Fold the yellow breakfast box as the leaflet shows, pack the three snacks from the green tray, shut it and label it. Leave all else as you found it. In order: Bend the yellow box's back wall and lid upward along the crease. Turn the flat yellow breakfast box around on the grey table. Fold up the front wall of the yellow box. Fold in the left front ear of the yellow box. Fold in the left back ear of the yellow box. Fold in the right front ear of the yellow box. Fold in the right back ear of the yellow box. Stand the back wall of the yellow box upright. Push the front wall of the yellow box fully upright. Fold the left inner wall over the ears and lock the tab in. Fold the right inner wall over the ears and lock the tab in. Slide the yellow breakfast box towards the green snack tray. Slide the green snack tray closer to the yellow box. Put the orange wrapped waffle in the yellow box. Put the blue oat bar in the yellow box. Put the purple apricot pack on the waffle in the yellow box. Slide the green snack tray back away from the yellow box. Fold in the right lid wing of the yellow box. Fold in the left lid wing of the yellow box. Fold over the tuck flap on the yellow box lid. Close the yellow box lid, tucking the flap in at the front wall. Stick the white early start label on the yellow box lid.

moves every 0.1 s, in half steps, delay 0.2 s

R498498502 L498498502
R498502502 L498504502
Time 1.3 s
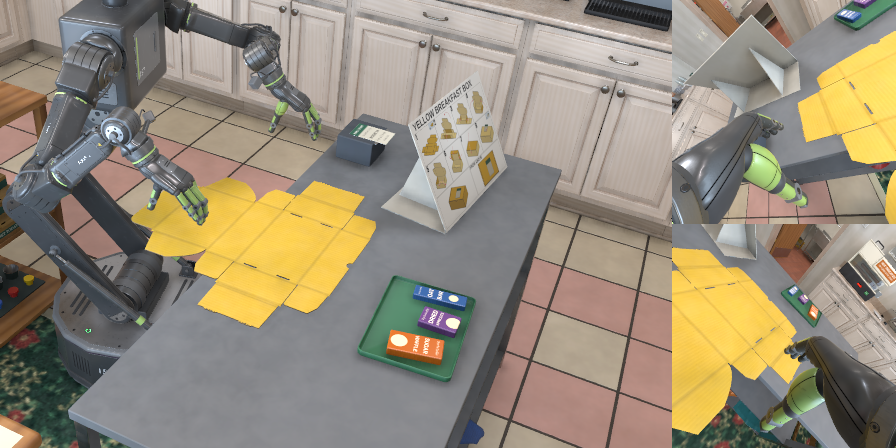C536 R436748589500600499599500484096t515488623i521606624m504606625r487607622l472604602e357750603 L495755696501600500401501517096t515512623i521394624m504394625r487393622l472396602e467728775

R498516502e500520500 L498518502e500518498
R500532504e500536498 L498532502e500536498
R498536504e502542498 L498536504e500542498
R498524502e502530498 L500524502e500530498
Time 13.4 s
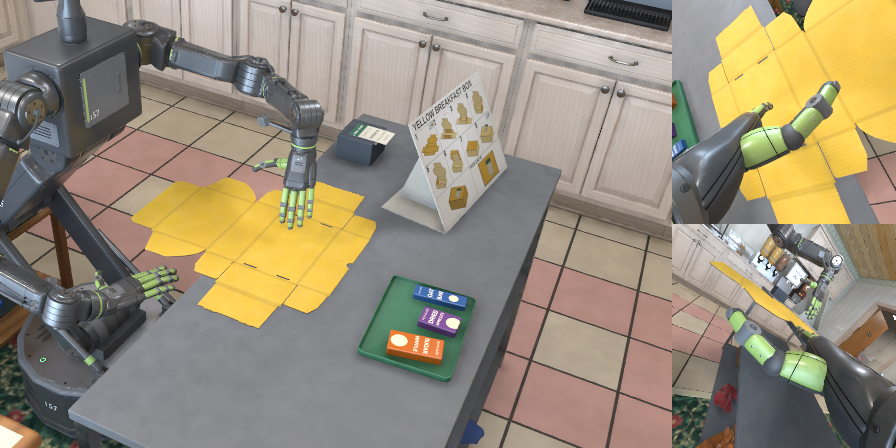C536 R417807569536586537560449561092t616542549i527645596m504653602r482644597l462623585e325768573 L501770647517585549522448582090t616457547i527357597m504347602r482355597l462377585e467724710

R546514584502498496500 L508528492508514498500
R547496591 L508526508506506498500
R547490593 L509520520506502496500
R547488591e513516523 L511514525506500494500
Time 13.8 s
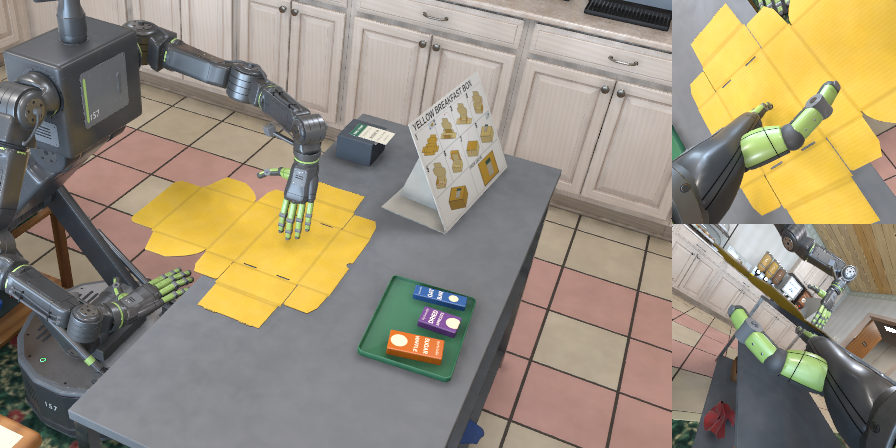C536 R427817586540581543555441560091t616543547i527645596m504653602r482644597l462623585e333778583 L505774643524580554534440573090t616457547i527357597m504347602r482355597l462377585e463722695

R538480578500502502500t500500501 L509508520504500496500
R521462557502506506500 L505506514504500498500m499503505
R506450538503510512500t500499500 Lm498508510
R496446530505516520500t500500499 Lm497511513
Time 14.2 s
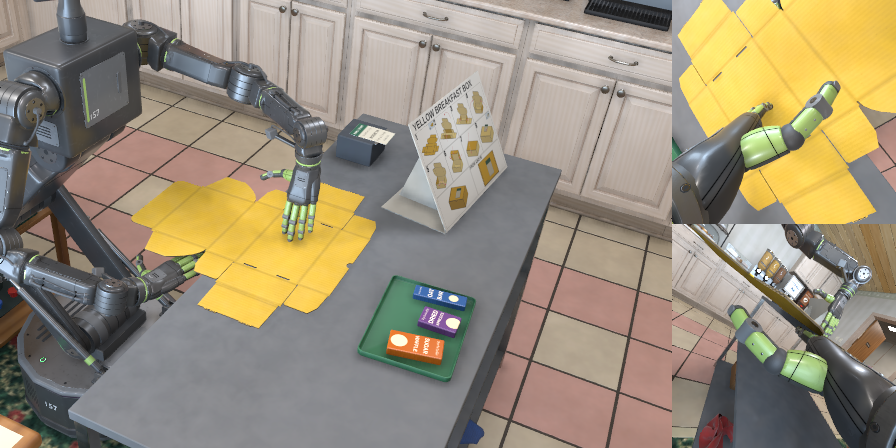C536 R435813602539582542557443558091t616543548i527645596m504653603r482644597l462623585e334780587 L506776646527579556533438571092t616457547i527357597m505342596r482355597l462377585e463723697

R493446528505520524500m500501498 L500506508m497512513
R495444526507522524500m500502497r500499502
R499444526507524522500t500500501m500503495r500498503 Lm498508508
R503446524505526522500t500500501m500505494r501497504 Lm499505505
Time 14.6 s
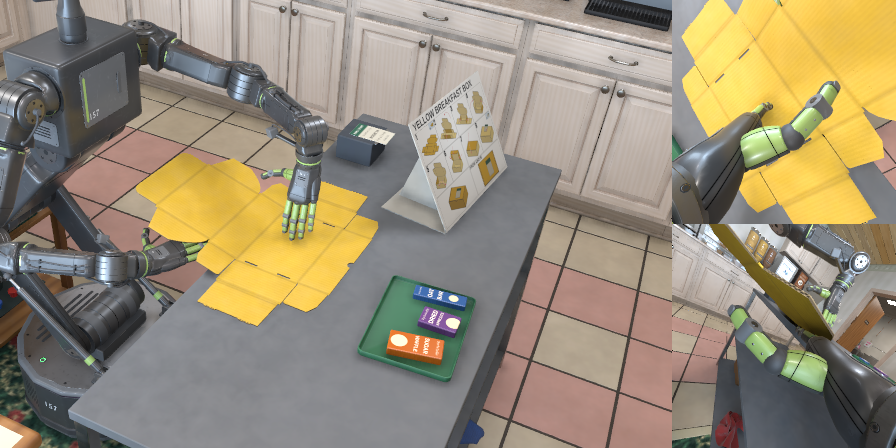C536 R433803608530587540574452548091t616543547i527645596m504652603r482643599l462623585e329777582 L506775646527579555533439572090t616457547i527357597m504347603r482355597l462377585e463723697

R505448524503526522500m501505493r500501500 Lm499502502
R507448526499526522500t500500499m501505495r500503497 Lm500500499
R509450524495528520500t500500499m502503496l498500500 Lm501498497
R513454523493528520500m502502498r500502498l497500500 Lm503498496
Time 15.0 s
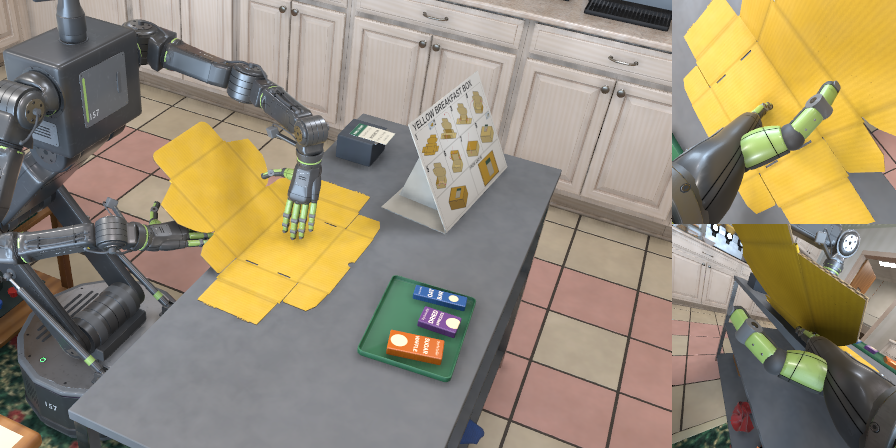C536 R433793613522591536589466532092t616543548i527645595m504654601r483643600l462623585e330775579 L507775646526580555533439572090t616457547i527357597m502348603r482355597l462377585e463723697

R517456521493528520500r500502496l496500500 Lm506498498
R521456523493528518500m500505493r500504494l498500499 Lm509500501
R523458523493526520500t500500501m499505494l499503495 Lm512504506
R527460521493526520500m497505494r500505494l501504495 Lm513506508
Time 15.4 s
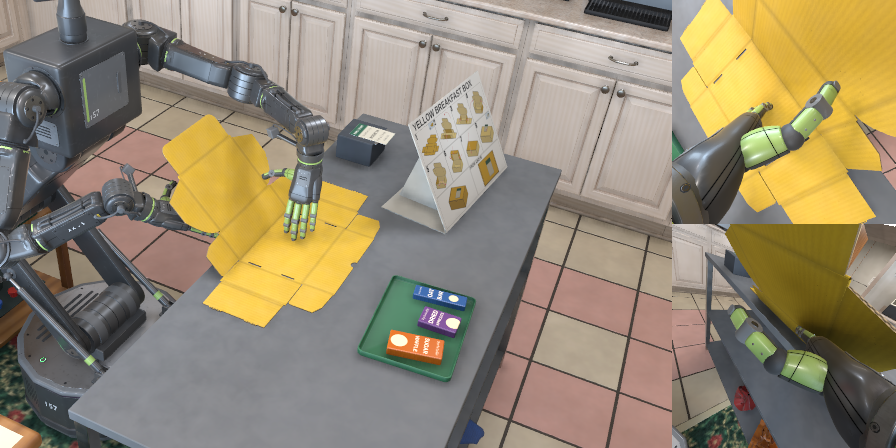C536 R436785617515595528597480516091t616543547i527645595m506652604r482642601l458623586e338777580 L507775647526579555532439573092t616457547i527357597m502344598r482355597l462377585e463723698

R523468515493520516500r500505494l502504495 Lm512511511
R512482509496510508500t500500499i500501499m498505494r500505494l502503497 Lm508507508
Rm499505494r500504494l502499501 Lm504499498
Rm499505493r499504494l502498503 Lm498495494
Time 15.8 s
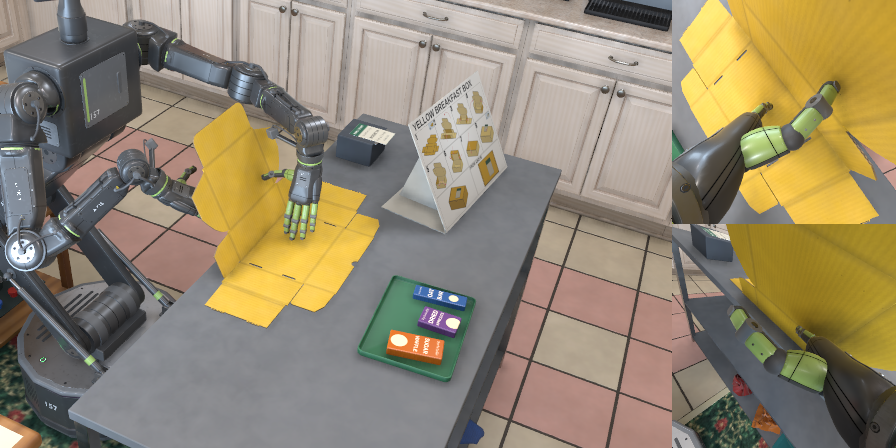C536 R440778620507597521600493500091t616543547i527645595m504653603r483645598l460626582e357778584 L507775646526579555532439573089t616457547i527357597m510349605r482355597l462377585e463723697

Rm501505493r499504494l501500500 Lm493495494
Ri500499500m502505493l500502497 Lm490495493
Rt500500501m504505494r499505494 Lm490496493
Ri500498502m505505493 Lm494496493
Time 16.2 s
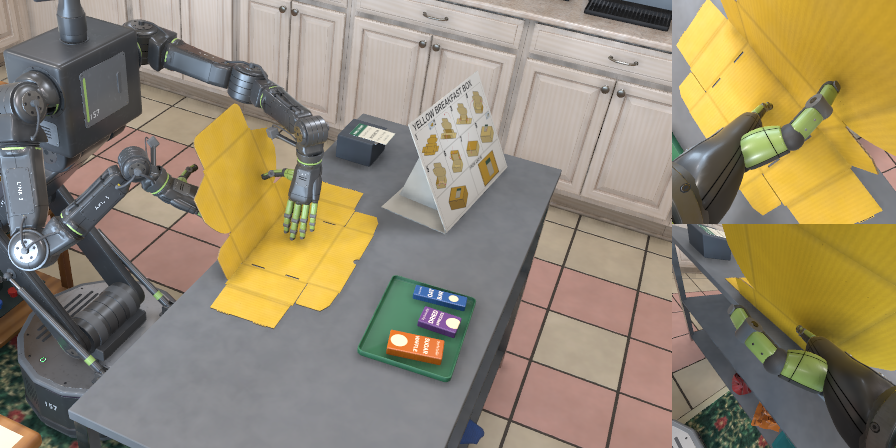C536 R440778620507598521600493499092t616543546i527646594m503653602r482646597l461624585e357778584 L507775647526579555532439572091t616457547i527357597m504344600r482355597l462377585e463723698

R500500502t500501499m504505493r500504494 Lm502495493
Rm502504493 Lm511495493
Rt500500499m499504494r502500500 Lm513495493
Rt500499501m497504493r503497504 Lm513498497
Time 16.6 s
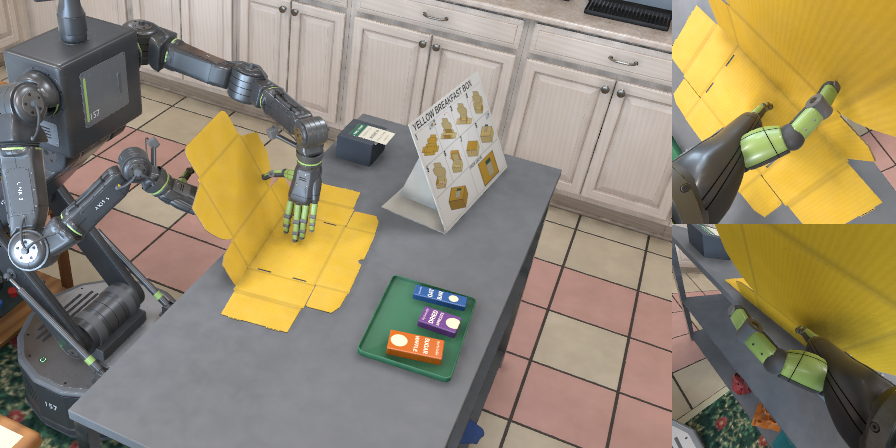C536 R440779620507597521600493500092t616544546i527644597m507657598r481650591l461623585e357778584 L507776647527579556532438572094t616457547i527357597m498340593r482355597l462377585e463723697

Rm495504493r503494507 Lm513502502
R492508496502492492500m494504493r500495506 Lm511507509
R481522487505480484500 Lm506511515
R473534479507474478500r498500500 Lm498511515
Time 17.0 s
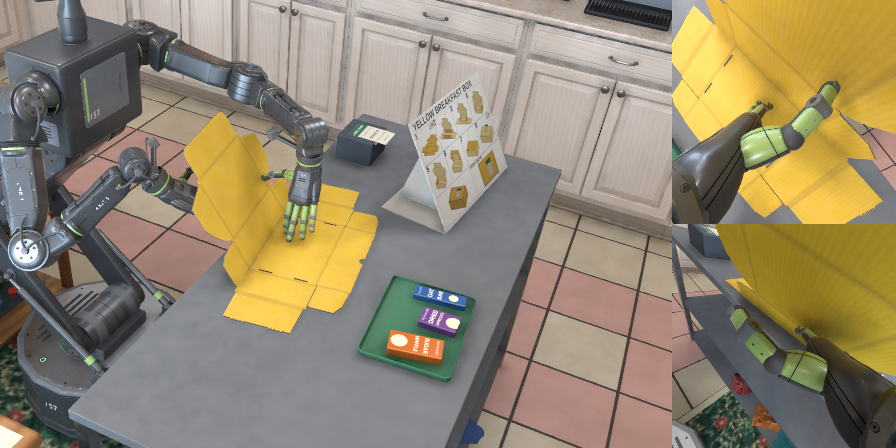C536 R440779620508597522600491502092t616543547i527643597m503656598r484645597l461623585e355778583 L507776647527578556532438572094t616457547i527357597m511338590r482355597l462377585e463723697

R473536479507472476500m500505493 Lm489511515
R479540479507472476500m503505493 Lm487512514
R485542479507472476500m507505493 Lm487512513
R489544479507470476500m509504494 Lm487508508
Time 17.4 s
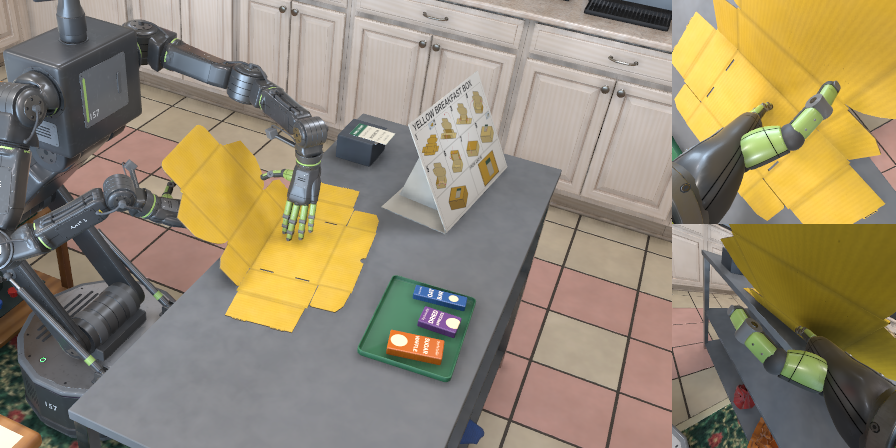C536 R435787616518594530594475522093t616543547i527643597m502659595r482645597l461624585e336776579 L506775646527579555533439572091t616457547i527357597m505345600r482355597l462377585e463723697

R491544478507470476500m508502497 Lm491506505
R495546478503472474500t500501499m503499500e482500505 Lm495501501
R497548478497474474500m496495507e493514520 Lm502496495
R496548470493476474500m494497505 Lm507495494
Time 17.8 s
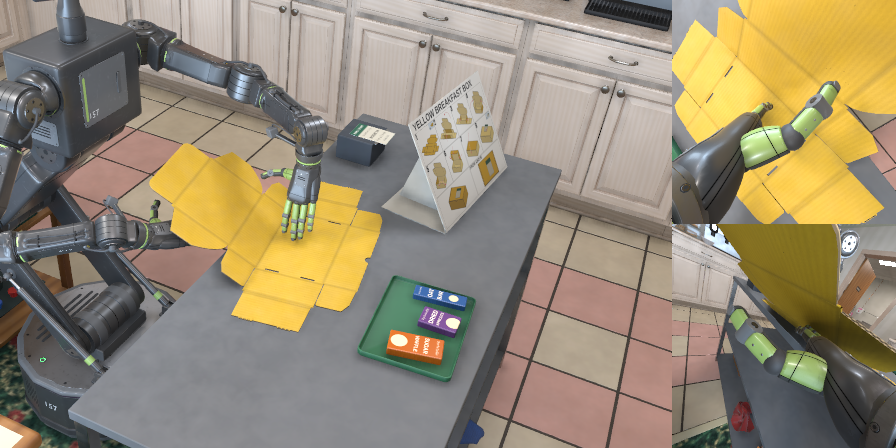C536 R433797611526588540582458539094t616543547i527643597m511660592r482645597l461624585e328773577 L506775646527579555534439572090t616457547i527357597m498347602r482355597l462377585e463723697

R488544455493478476500m495499501 Lm512495493
R475532437495484482500t500500501m497501499 Lm513496493
R462516418496492492500t500499501m499498502 Lm513496493
R453506407496496498500m500497504 Lm510496493
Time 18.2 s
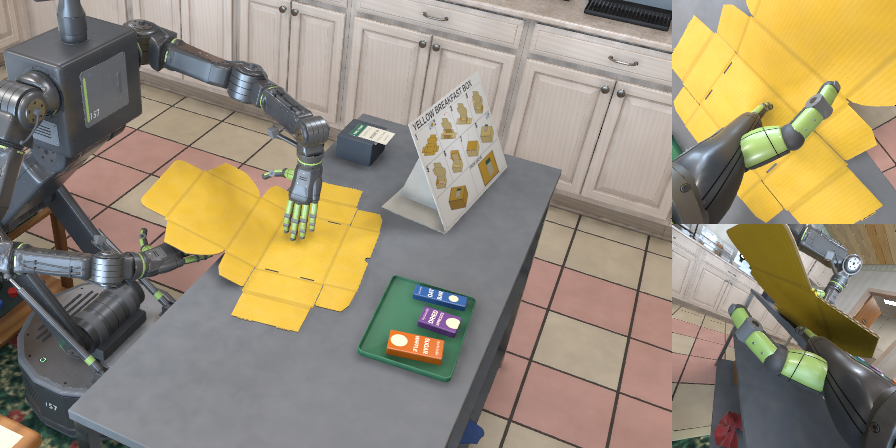C536 R432805603534584542568448551091t616544546i527643597m505656599r482645597l461624584e328775580 L507776647526579555532439572092t616457547i527357597m505342597r482355597l462377585e463723697

R453504405498496498500m500497503 Lm503496493
R453504405 Lm494499498
R455502406 Lm487501503
R470474424492500504500 Lm487503506
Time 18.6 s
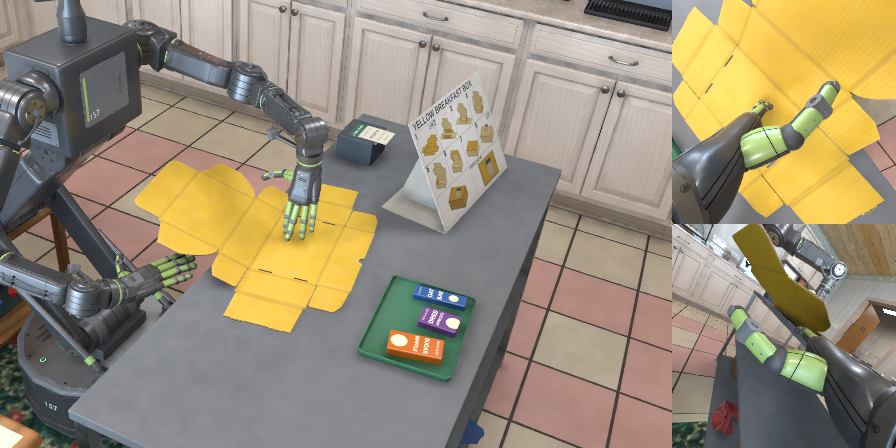C536 R422807580535584542564446554091t616543547i527643597m505653602r482645597l461624584e325771576 L507776647527578556532438571094t616457547i527357597m512339591r482355597l462377585e463723697

R490430453483504513500e482446453 Lm487505507
R505400476477506521500 Lm487509511
R509390484475506523500 Lm489509510
R515392489475506521500 Lm494506507
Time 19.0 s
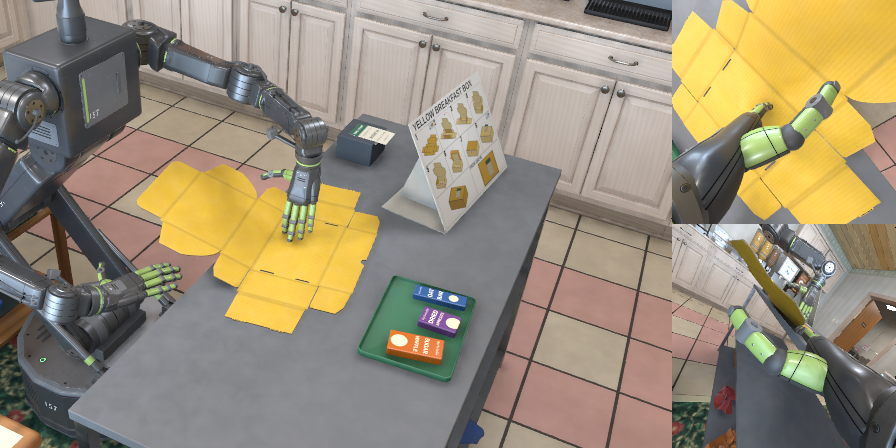C536 R418798568531589534568454557091t616543547i527643597m504653602r482645597l461624584e323765570 L506776646527579556533438571093t616457547i527357597m502341595r482355597l462377585e463723697

R520398495475508523500 Lm503500501
R531412512477512525500 Lm512495494
R542434530481516525500 Lm513495493
R553462551485520525500 Lm513496493
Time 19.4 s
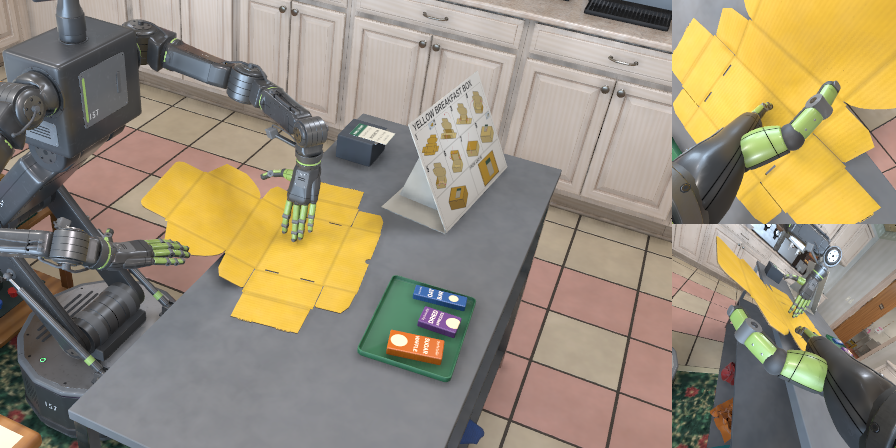C536 R422775565514598513579481559091t616542547i527643597m504653602r482645597l461624584e326746557 L507776646527579555533439572092t616457547i527357597m498344598r482355597l462377585e463723697

R563486567487524523500t500501499 Lm513496493
R570498576487524523500 Lm512496493
R574502580489524521500 Lm507497494
R574506580489524521500 Lm498500501
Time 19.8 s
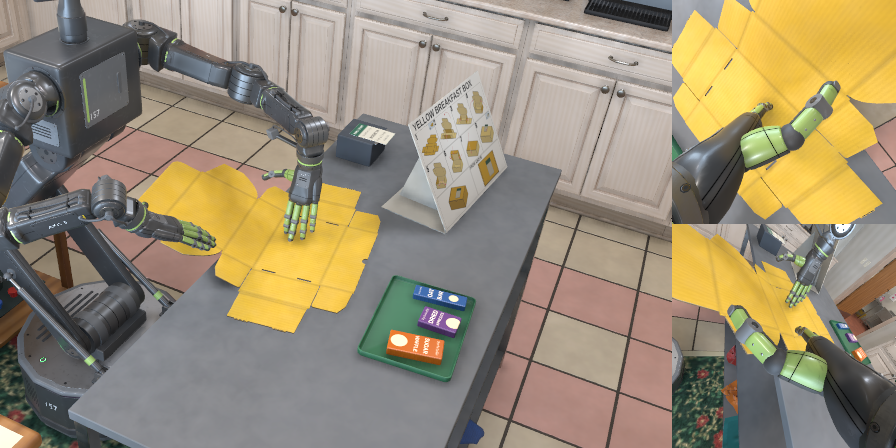C536 R434771577497600501589503546090t616543546i527643597m504653602r482645597l461624584e346748555 L507776647526578556532438572094t616457547i527357597m512339591r482355597l462377585e463723697

R570512576489524521500t500500501 Lm488503505
R553526559491518516500t500499501 Lm487507510
R530546534496510508500 Lm487511515
R509558513498504502500t500500499 Lm487512514
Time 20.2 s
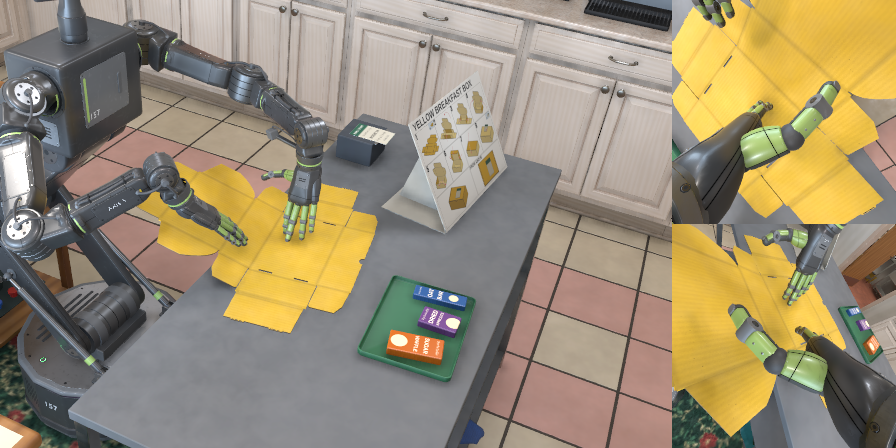C536 R448775592481598495593519530090t616543547i527643597m504653602r482645597l461625584e370751562 L507776647527579556533438571094t616457547i527357597m507339592r482355597l462377585e463723697

R498556504498502502500t500500499 Lm489513514
R488546499498500504500t500500501 L504484508502496498500m493513514
R482532495498500506500t500500501 L509454511498492500500m500513513
R480520495498500506500 L515452511488486503500m508505506
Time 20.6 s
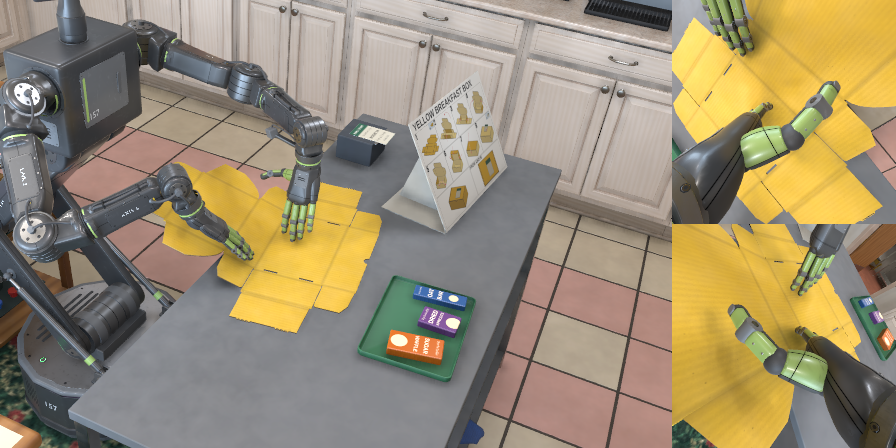C536 R448786593479597494594522527091t616543546i527644596m505654601r482645597l461625583e369755565 L507775647526579555533439572089t616457547i527357597m495350605r482355597l462377585e463723698

Rm498497505 L519482513478480507500m513495496
R492504500500500504500m497493509 L523514515472476509500m507492492
Rm497491511 L525524513470476508500m502493493e512518539
Rm497488514 L526526509470476508500
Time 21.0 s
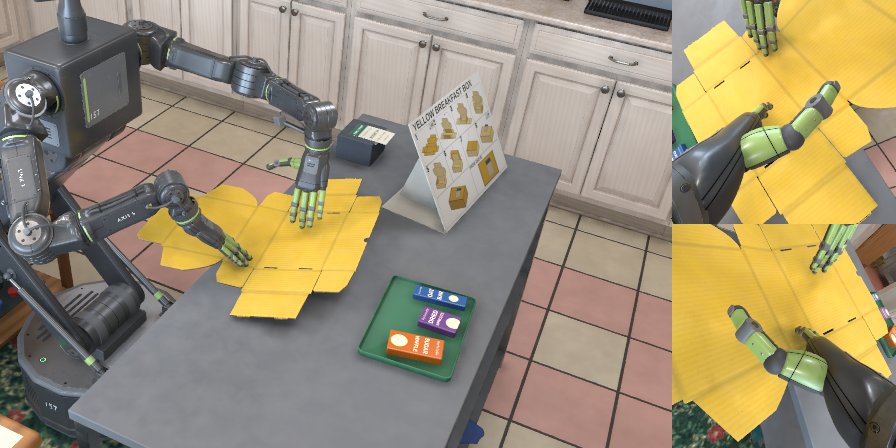C536 R446788593478597493593523528093t616543547i527644597m505658596r482645597l461625583e367756564 L510771649516587546525451584088t616457547i527357597m506350606r482355597l462377585e466722704

Rm497487514 L524528507470476508500m499498498
Rm498488513 L518540505474480507500m499499499
Rm500490511 L516556503478482505500m499498498
Rm501491509 L509558511488488503500m499496495
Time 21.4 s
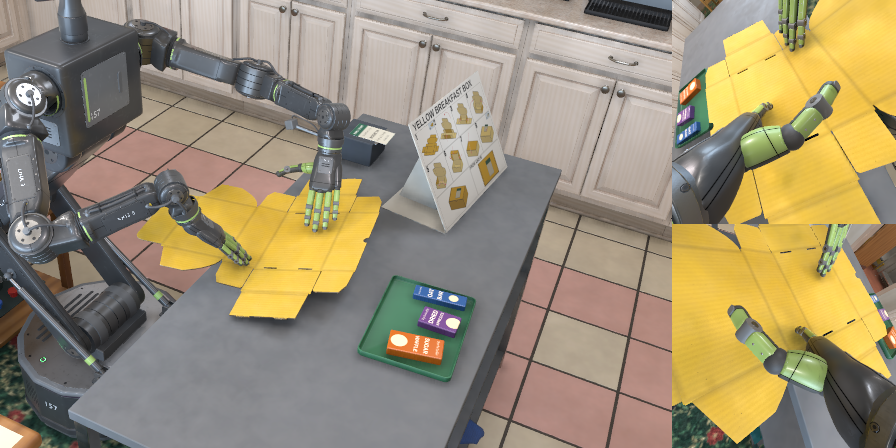C536 R446788593479597493593523528091t616543547i527644597m503655600r482645597l461625583e367756564 L515777649505595529513470594090t616457547i527357597m505346602r482355597l462377585e467726710

Rm503492508 L505544524500496500500m498495493
Rm504493508 L501522524506500498500m498495493
Rm504491509 L499506512m499496493
Rm503490511 Lr501501501
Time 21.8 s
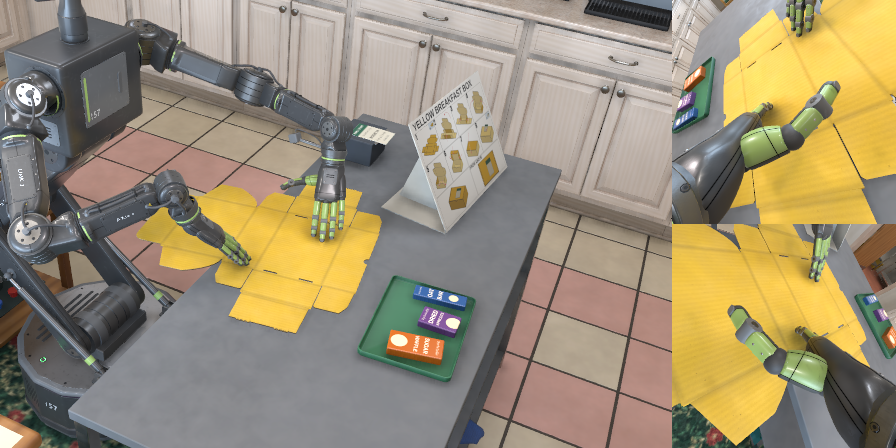C536 R446788593479597493593522528091t616543547i527644597m504655600r482645597l461625583e367756564 L517787652502597524508476597094t616457547i527357597m504340593r482355597l462377585e466733714

Rm502490510 Lm500500499r501502502
Rm501489512 L498502504m501500500r502503503
R496482500m500488512 Li500501501m501500500r502504504
R502446498m499487513 Li500501502m501500501r501504505
R528444491500498502500m498491509 Li500502502m501501502
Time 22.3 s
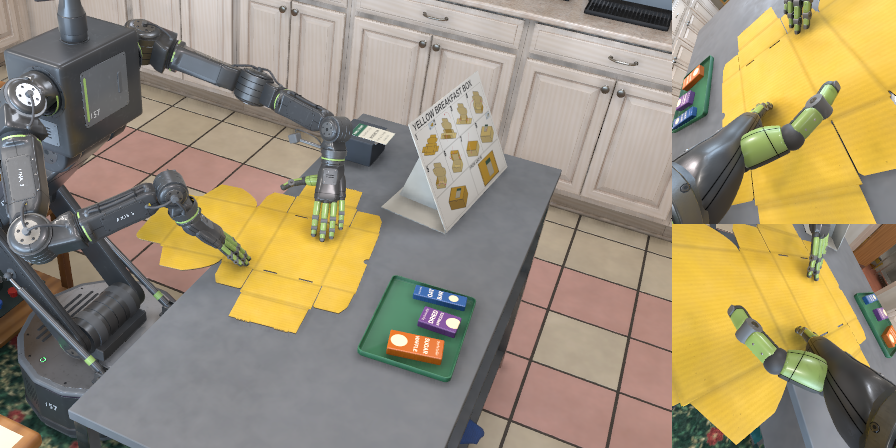C536 R446788593478597493594523527091t616543547i527644597m506655601r482645597l461625583e367756564 L517788653502597524508476597094t616457547i527356596m504340593r483355597l462377585e466733715

R565472485500498496500m498504496 Li499502502m500503504r499503504
R573512486502498496500m499509491 Lm500507509
R555542487m500509491 Li499500500m499509511r498503502
R521548489498498500500 Li500499500m499512514r498501501
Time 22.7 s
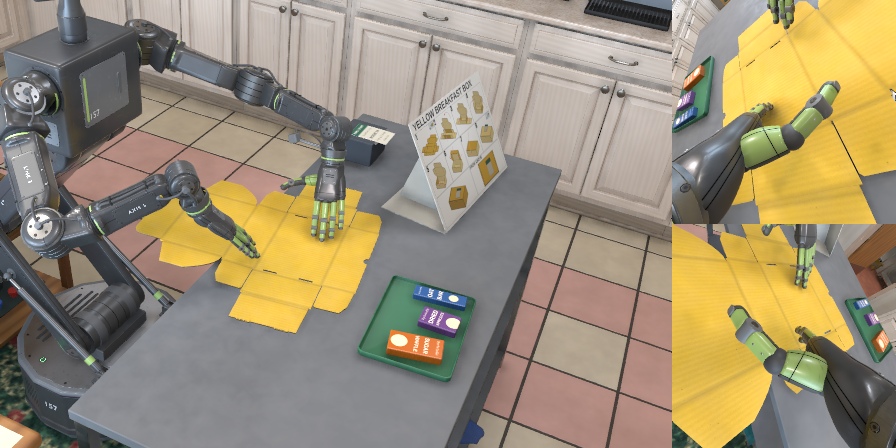C536 R455780590479598494593522528087t616543547i527644597m504646610r482645597l461625583e374752565 L517787652503597523508476597093t616457547i527358598m505341594r483356598l462377585e466733715

R488538491496498504500m501502498 Li500498499m498512514r498500499
R480520495498500506500m501501499 Lm498513513r498498497
R486514497m500497503 Li500499499m499513514r500498497
Rm500494507 Li501498497m500513513r501499499
